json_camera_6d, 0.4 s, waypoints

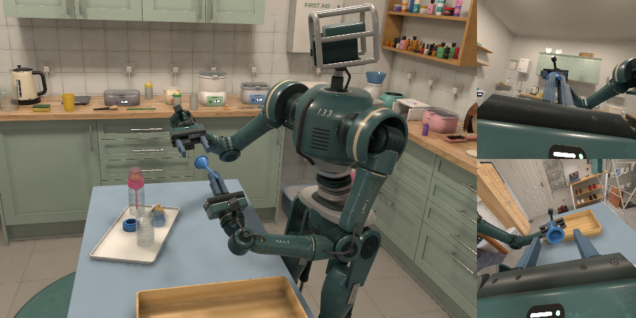R -133 -26 1345, 33 52 -79, -94 17 -28, 64. L -71 49 1255, -38 -82 43, 86 -15 48, 7. Base. Camera 774, 4 -93 -35
{"right": {"position": [-0.133, -0.026, 1.345], "rotation": [0.014, -0.837, -0.547, -0.945, 0.168, -0.282], "gripper": 0.064}, "left": {"position": [-0.071, 0.049, 1.255], "rotation": [0.332, -0.549, -0.767, 0.865, -0.148, 0.480], "gripper": 0.007}, "base": [0.000, 0.000, 0.000]}

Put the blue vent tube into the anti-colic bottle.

{"right": {"position": [-0.130, -0.008, 1.352], "rotation": [0.079, -0.899, -0.431, -0.875, 0.145, -0.462], "gripper": 0.064}, "left": {"position": [-0.071, 0.049, 1.255], "rotation": [0.332, -0.548, -0.768, 0.865, -0.148, 0.480], "gripper": 0.000}, "base": [0.000, 0.000, 0.000]}
